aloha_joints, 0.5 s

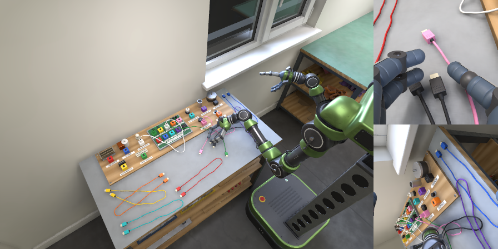R joints -7 -3 136 40 -49 143, 562 -70 1024, 69 37 -62, -44 -46 -77, 126, tips 0 -75 145, 12 74 146, -12 74 146. L joints -6 3 101 127 71 -23, 519 381 841, -12 90 -42, 97 2 -24, 24, tips 0 21 145, 12 -20 147, -12 -20 147. Torso joints 537. Base. Camera -53 923 1995, 51 -33 -79, -56 -83 -2
[-0.106, 0.051, 1.765, 2.219, 1.237, -0.397, 0.19, 0.000, 0.021, 0.145, 0.012, -0.020, 0.147, -0.012, -0.020, 0.147, -0.116, -0.044, 2.367, 0.697, -0.860, 2.496, 1.00, 0.000, -0.075, 0.145, 0.012, 0.074, 0.146, -0.012, 0.074, 0.146, 0.537, 0.000, 0.000, 0.000]

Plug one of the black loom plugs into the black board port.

[-0.122, 0.069, 1.702, 2.194, 1.243, -0.328, 0.03, 0.000, 0.005, 0.139, 0.012, -0.006, 0.143, -0.012, -0.006, 0.142, -0.117, -0.044, 2.367, 0.697, -0.860, 2.496, 1.00, 0.000, -0.075, 0.145, 0.012, 0.074, 0.146, -0.012, 0.074, 0.147, 0.537, 0.000, 0.000, 0.000]
